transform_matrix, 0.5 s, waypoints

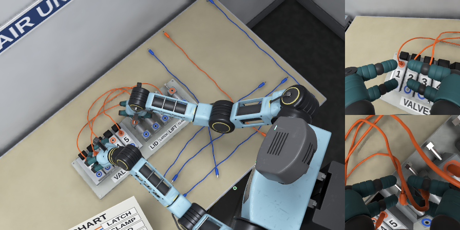R 630 -122 52, 22 -2 -98, -92 -34 -20, 15, tips 19 -16 107, 19 15 107, -19 15 107, -19 -15 107. L 676 110 151, 72 6 -69, -13 -97 -22, 13, tips 19 15 109, 19 -15 109, -19 -15 109, -19 15 109. Base. Camera 191 324 1703, 17 -28 -94, -92 -40 -4
right matrix: 0.327 -0.919 0.218 0.630 -0.940 -0.339 -0.022 -0.122 0.094 -0.198 -0.976 0.052; gripper: 0.015; thumb: 0.019 -0.016 0.107; index: 0.019 0.015 0.107; middle: -0.019 0.015 0.107; ring: -0.019 -0.015 0.107
left matrix: 0.678 -0.130 0.724 0.676 -0.249 -0.967 0.059 0.110 0.692 -0.220 -0.687 0.151; gripper: 0.013; thumb: 0.019 0.015 0.109; index: 0.019 -0.015 0.109; middle: -0.019 -0.015 0.109; ring: -0.019 0.015 0.109
base: 0.000 0.000 0.000

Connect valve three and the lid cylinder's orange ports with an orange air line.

right matrix: 0.339 -0.923 0.184 0.631 -0.941 -0.331 0.070 -0.121 -0.004 -0.197 -0.980 0.051; gripper: 0.016; thumb: 0.019 -0.017 0.109; index: 0.019 0.016 0.109; middle: -0.019 0.016 0.109; ring: -0.019 -0.017 0.108
left matrix: 0.678 -0.130 0.724 0.676 -0.249 -0.967 0.060 0.110 0.692 -0.220 -0.688 0.151; index: 0.019 -0.016 0.110; ring: -0.019 0.015 0.110
base: 0.000 0.000 0.001
